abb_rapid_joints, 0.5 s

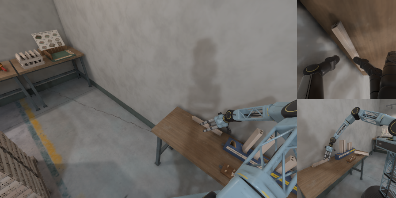R joints 65 67 34 90 135 -12 68, 727 -488 87, 48 -2 -88, -14 99 -10, 41, tips 0 -33 176, 30 121 160, 0 31 178, -30 125 157. Torso joints 579. Base. Camera 25 192 1021, 76 -10 -64, -13 -99 0
MoveAbsJ [65.2,66.6,34.1,90.2,135.2,-12.1,67.9], vmax, fine, tool0;
g_MoveTo 40.5;
Set_thumb [0.0,-33.1,175.9];
Set_index [30.3,121.0,160.3];
Set_middle [0.0,30.8,177.9];
Set_ring [-30.3,124.5,156.9];
Set_torso [578.7];
Set_base [0.0,0.0,0.0];

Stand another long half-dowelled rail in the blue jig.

MoveAbsJ [65.1,67.6,33.8,90.0,135.3,-11.4,67.6], vmax, fine, tool0;
Set_thumb [0.0,-33.2,175.8];
Set_index [30.3,124.4,156.9];
